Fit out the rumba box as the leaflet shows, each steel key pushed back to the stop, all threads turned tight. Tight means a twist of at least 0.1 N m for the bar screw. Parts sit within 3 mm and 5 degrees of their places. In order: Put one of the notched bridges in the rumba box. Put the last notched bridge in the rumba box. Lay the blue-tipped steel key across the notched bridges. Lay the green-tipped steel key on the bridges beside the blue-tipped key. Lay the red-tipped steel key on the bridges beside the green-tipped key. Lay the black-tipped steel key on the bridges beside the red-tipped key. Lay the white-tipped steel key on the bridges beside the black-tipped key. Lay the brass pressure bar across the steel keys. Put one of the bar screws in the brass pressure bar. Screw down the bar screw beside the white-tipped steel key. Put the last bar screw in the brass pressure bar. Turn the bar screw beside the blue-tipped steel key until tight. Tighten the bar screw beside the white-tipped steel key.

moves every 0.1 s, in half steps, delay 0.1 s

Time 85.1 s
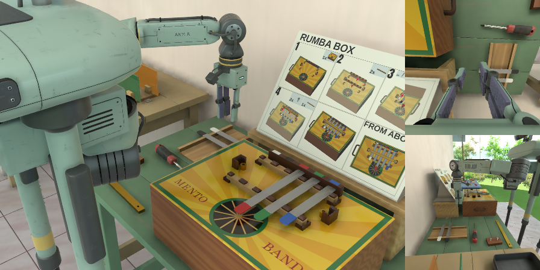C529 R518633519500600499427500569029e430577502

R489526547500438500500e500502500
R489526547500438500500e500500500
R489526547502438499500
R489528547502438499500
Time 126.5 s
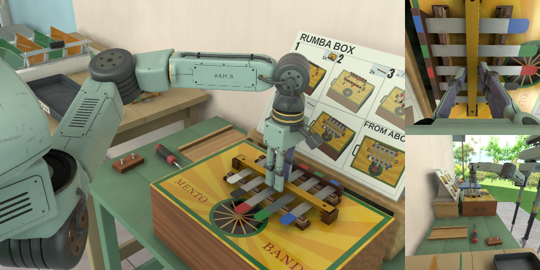C529 R544633439500600500425500434029e455579452

R499462502
R488446510500504500500
R474440525500510500500
R453450544500522500500
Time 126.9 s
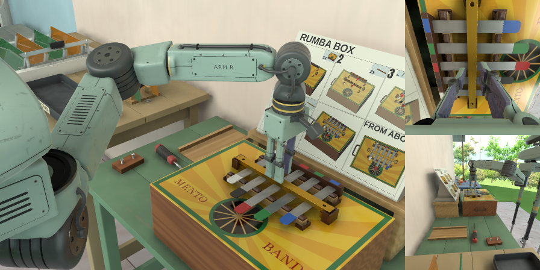C529 R543626440500600500424500435029e454575450

R437464561500536500500e439500506
R429482568500550500500e431512508
R425494569500558500500e434522510
R423506569500562500500e431530508
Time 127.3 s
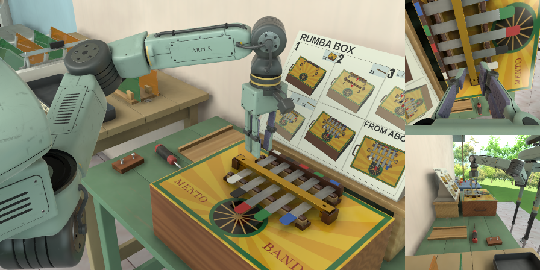C529 R531618451500600500411500455029e442574451

R424514567500562500500e437532506
R424520567501564502500e436530503
R424524567501566502500e435508492
R424526567500564500500e436508490
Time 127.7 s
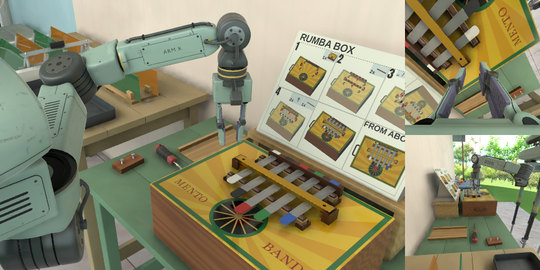C529 R514620465500600500400500499029e428581453

R424526565500564500500e441522493
R425530564502564499500e447518491
R427532564502564501500e452502485
R427530564502564501500e457512488
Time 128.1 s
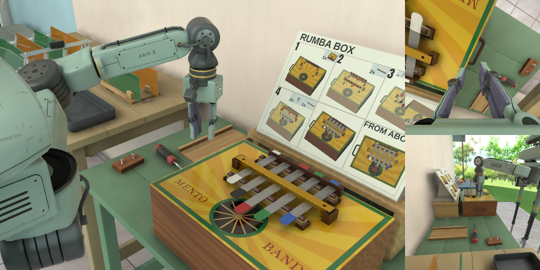C529 R498626479500600500411501545029e415584451

R427530562500564500500e460526491
R427534564500564500500e462532493
R425534564502564501500e466528491
R425536562502564501500e470528492
